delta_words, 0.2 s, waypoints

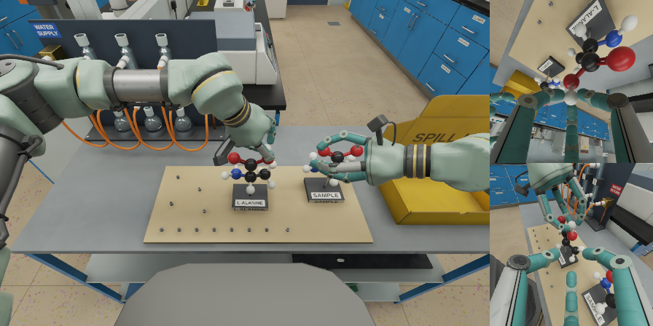R 168 370 338, -78 45 43, 61 38 70, 41, tips 0 -28 146, 25 14 147, -24 14 146. L 49 389 398, 42 86 29, -90 35 26, 23, tips 0 19 145, 16 -11 146, -17 -9 147. Base. Head 0 48. Camera 1392, 0 75 67, 100 0 0

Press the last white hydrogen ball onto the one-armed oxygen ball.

R left 1 ccw 1 tipright 1 close 1t500500500i499500500m501500499 L left 5 up 10 near 5 tipaway 0 open 9t500505501i504499500m496497500 B500500500
